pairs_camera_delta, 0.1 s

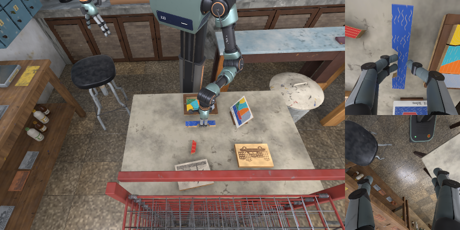R -424 -487 1007, 5 56 83, 84 42 -33, 126, tips 0 -75 146, 12 74 147, -12 74 147. L 177 40 1060, 5 56 83, -2 -83 56, 17, tips 0 17 146, 12 -17 147, -12 -17 146. Base. Camera 968, -5 -56 -83

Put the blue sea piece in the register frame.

R: position x=+0 y=-1 z=+0 rotation rx=-0.1 ry=+0.0 rz=+0.0 | L: position x=+3 y=-51 z=+27 rotation rx=+0.2 ry=+0.0 rz=+0.0 grip=-14 thumb thumb_x=+0 thumb_y=-8 thumb_z=-3 index index_x=+0 index_y=+7 index_z=-2 middle middle_x=+0 middle_y=+6 middle_z=-2 | base forward=+0 left=+0 turn_left=+0.0
